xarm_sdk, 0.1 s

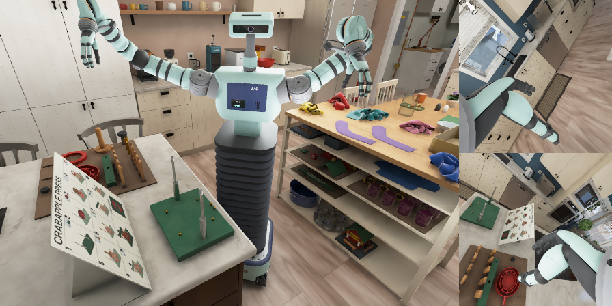R 354 -546 479, 0 1 -100, 97 24 0, 52, tips 13 7 105, 18 71 106, 3 71 105. L 309 388 424, 0 0 -100, -91 -42 0, 81, tips 13 10 103, 18 -89 104, 3 -90 105. Base. Camera 1205 153 644, -85 -18 -49, -21 98 1
right.set_servo_cartesian([354.3, -546.0, 478.5, -180.0, -0.5, 104.1])
right.set_gripper_position(545)
right.move_thumb(13.0, 7.0, 104.7)
right.move_index(17.8, 71.2, 105.6)
right.move_middle(3.5, 71.3, 105.3)
left.set_servo_cartesian([308.6, 387.9, 424.3, -180.0, -0.1, -65.3])
left.set_gripper_position(850)
left.move_thumb(12.7, 10.3, 103.3)
left.move_index(17.8, -89.0, 104.3)
left.move_middle(3.4, -89.5, 105.2)
base.move(0.0, 0.0, 0.0)

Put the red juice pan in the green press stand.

right.set_servo_cartesian([356.4, -545.0, 478.5, -179.9, -0.4, 104.1])
right.set_gripper_position(546)
right.move_thumb(13.1, 6.6, 104.7)
right.move_index(17.7, 71.8, 105.8)
right.move_middle(3.5, 71.5, 105.4)
left.set_servo_cartesian([310.7, 388.8, 423.6, -180.1, -0.1, -65.3])
base.move(-3.2, -28.1, 4.4)
